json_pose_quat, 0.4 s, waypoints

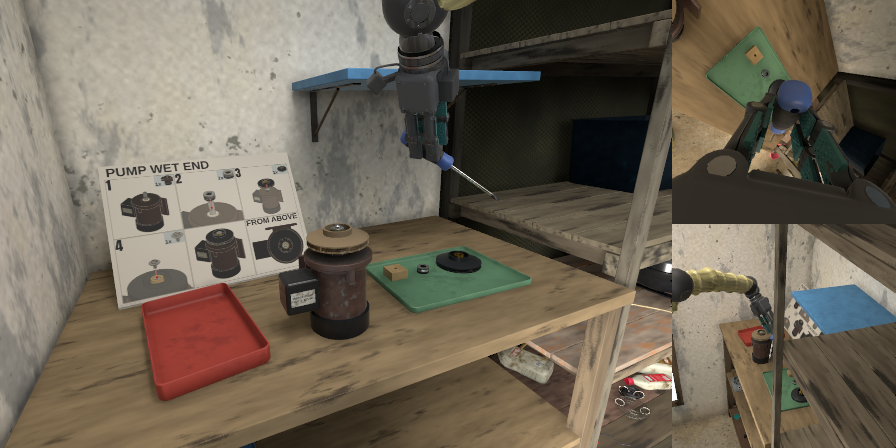R 831 -182 309, 30 -50 -81, 28 -77 57, 32. Camera 392 316 365, 79 -54 -30, -57 -82 -3
{"arm": {"position": [0.831, -0.182, 0.309], "rotation": [0.286, 0.935, 0.184, 0.105], "gripper": 0.032}}

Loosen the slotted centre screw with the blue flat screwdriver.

{"arm": {"position": [0.836, -0.131, 0.373], "rotation": [0.253, 0.938, 0.017, 0.237], "gripper": 0.000}}
